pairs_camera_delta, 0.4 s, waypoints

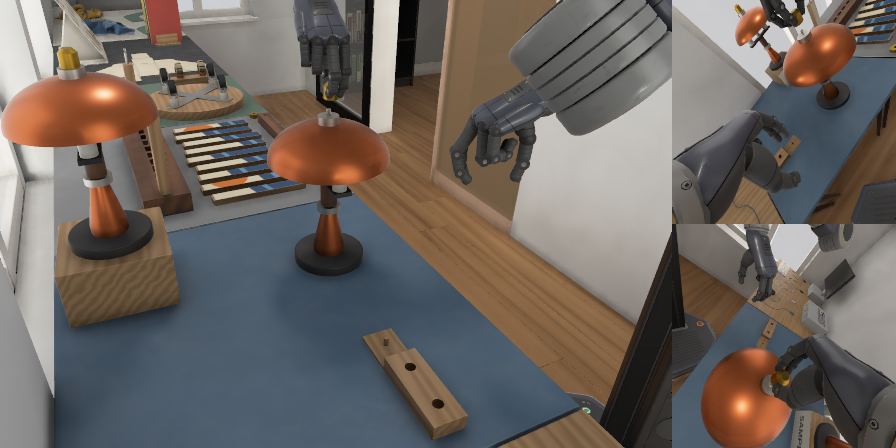R -7 -219 848, 0 86 50, 30 48 -82, 17, tips 15 30 124, 24 60 126, 6 63 124, -10 43 55, -22 42 51. L 218 -73 746, -1 86 51, 100 0 1, 55, tips 15 -12 124, 24 -82 126, 6 -82 126, -10 -40 66, -22 -39 59. Base. Camera 1348, 0 -86 -51

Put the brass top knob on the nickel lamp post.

R: position x=-5 y=+3 z=+4 rotation rx=+0.0 ry=-1.5 rz=-0.4 grip=-15 thumb thumb_x=+2 thumb_y=+20 thumb_z=-7 index index_x=-2 index_y=-12 index_z=-4 middle middle_x=+0 middle_y=-9 middle_z=-4 ring ring_x=+0 ring_y=+0 ring_z=+0 little little_x=+1 little_y=-1 little_z=+1 | L: position x=+0 y=+0 z=+0 grip=+1 thumb thumb_x=+0 thumb_y=+0 thumb_z=+0 index index_x=+0 index_y=+0 index_z=+0 middle middle_x=+0 middle_y=+0 middle_z=+0 ring ring_x=+0 ring_y=+0 ring_z=-1 little little_x=+0 little_y=+0 little_z=+0 | base forward=+0 left=+0 turn_left=+0.0
